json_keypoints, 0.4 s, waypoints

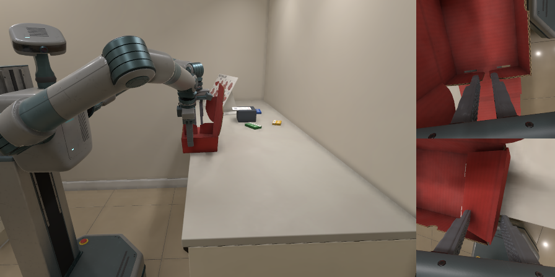R 563 68 919, 0 28 -96, 4 -96 -28, 55. L 595 284 934, 4 0 -100, -100 -3 -4, 22. Base. Camera 623 -914 1274, 2 94 -34, 100 -2 -2
{"right": {"points": [562.7, 34.8, 1034.4, 561.4, 104.1, 929.5, 564.4, 32.1, 908.7]}, "left": {"points": [590.7, 284.1, 1053.5, 574.5, 283.1, 932.8, 615.9, 284.5, 934.4]}, "base": [0.0, 0.0, 0.000]}

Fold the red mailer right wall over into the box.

{"right": {"points": [562.8, 54.4, 1011.8, 563.2, 94.5, 895.0, 565.7, 36.1, 889.7]}, "left": {"points": [592.5, 284.9, 1042.0, 572.2, 283.8, 921.9, 614.7, 285.1, 922.2]}, "base": [0.1, -0.2, 0.000]}
